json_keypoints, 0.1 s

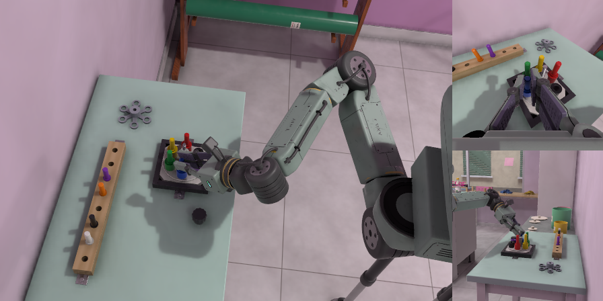R 696 -84 85, 75 -38 -55, -45 -89 0, 11. Base. Camera 558 535 1054, 4 -57 -82, -98 -17 7
{"arm": {"points": [606.9, -38.7, 150.7, 703.3, -70.1, 84.7, 689.5, -97.4, 84.7]}, "base": [0.0, 0.0, 0.000]}

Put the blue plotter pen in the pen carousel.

{"arm": {"points": [606.9, -38.7, 149.8, 705.6, -65.5, 83.7, 687.3, -101.9, 83.7]}, "base": [-0.1, -0.1, 0.000]}
